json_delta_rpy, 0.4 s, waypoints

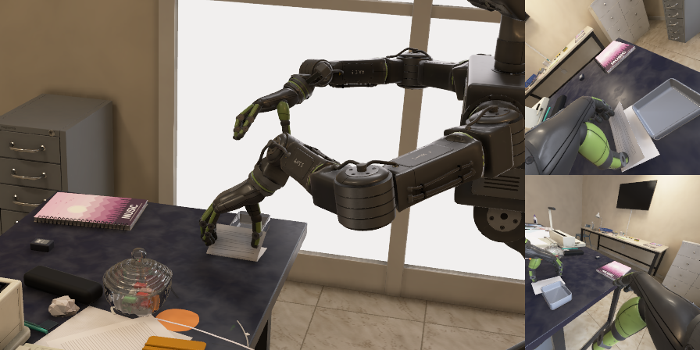R 531 -120 138, 0 55 -83, 88 40 27, 96, tips 15 -12 123, 21 106 124, 4 106 125, -13 107 122, -28 104 102. L 514 207 34, 0 -1 -100, -100 1 0, 70, tips 15 -4 124, 21 -89 125, 4 -89 125, -13 -90 121, -27 -92 108. Camera 130 1742 756, 20 -92 -35, -97 -23 4

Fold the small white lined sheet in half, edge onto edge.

{"right": {"position": {"x": -0.4, "y": 0.2, "z": 0.3}}, "left": {"position": {"x": 0.0, "y": 8.5, "z": -12.8}, "rotation": {"roll": -0.3, "pitch": -0.2, "yaw": 0.8}, "thumb": {"thumb_x": 0.1, "thumb_y": -0.1, "thumb_z": 0.0}, "index": {"index_x": 0.0, "index_y": -0.2, "index_z": 0.0}, "middle": {"middle_x": -0.4, "middle_y": -0.4, "middle_z": 0.0}, "ring": {"ring_x": 0.1, "ring_y": 1.1, "ring_z": 0.2}, "little": {"little_x": 0.1, "little_y": -0.2, "little_z": 0.3}}}
